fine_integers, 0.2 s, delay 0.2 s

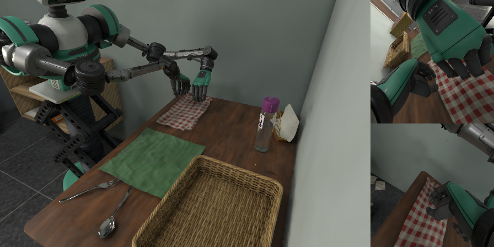R 432 267 85, 0 1 -100, 0 100 1, 16, tips 15 31 124, 21 63 125, 4 62 125, -12 63 122, -27 65 109. L 545 267 85, 1 0 -100, 0 100 0, 17, tips 15 -31 124, 21 -63 125, 4 -63 125, -13 -63 121, -27 -65 109. Base. Camera 944 -634 589, -39 74 -55, 89 46 -2
43221,26741,8535,-70,-31405,-79,1610,1536,3140,12410,2114,6271,12501,412,6229,12515,-1237,6315,12191,-2741,6464,10924,54482,26655,8522,76,31336,-30,1672,1506,-3094,12428,2116,-6271,12509,418,-6259,12518,-1252,-6263,12129,-2727,-6485,10934,0,0,0

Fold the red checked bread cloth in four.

42973,26554,7169,-30,-31440,-103,2403,1537,2590,12410,2114,6771,12502,412,6779,12515,-1237,6815,12191,-2741,7014,10924,54449,26649,7235,4,31321,23,2366,1506,-2594,12428,2116,-6771,12509,418,-6759,12518,-1251,-6813,12129,-2727,-6985,10934,-1,-17,0
